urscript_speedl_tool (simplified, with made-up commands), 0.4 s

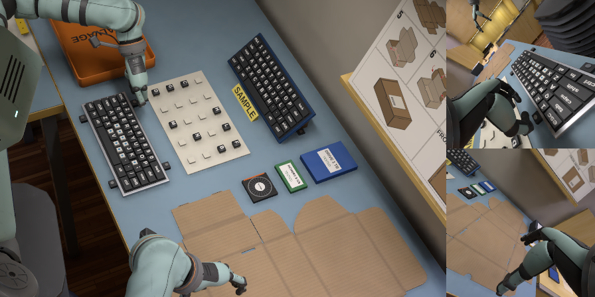R 61 1190 571, 0 100 0, 97 0 26, 81, tips 13 -10 103, 18 89 104, 3 90 105. L -109 1357 1143, 0 100 -1, -43 1 90, 12, tips 14 -21 91, 14 -56 92, 5 -37 61. Base. Camera 1393, 6 80 60, 100 -7 0

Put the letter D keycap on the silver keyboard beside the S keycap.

right: speedl(in_tool([0.000, 0.000, 0.000, 0.00, 0.00, 0.00]), a=5)
right: rq_move(0)
right: set_thumb([0.000, 0.000, 0.000])
right: set_index([0.000, 0.000, 0.000])
right: set_middle([0.000, 0.000, 0.000])
left: speedl(in_tool([-0.131, 0.047, 0.039, 0.00, 0.00, 0.00]), a=5)
left: rq_move(215)
left: set_thumb([0.000, 0.000, 0.000])
left: set_index([0.000, 0.000, 0.000])
left: set_middle([0.000, 0.000, 0.003])
set_base([0.000, 0.000, 0.000])
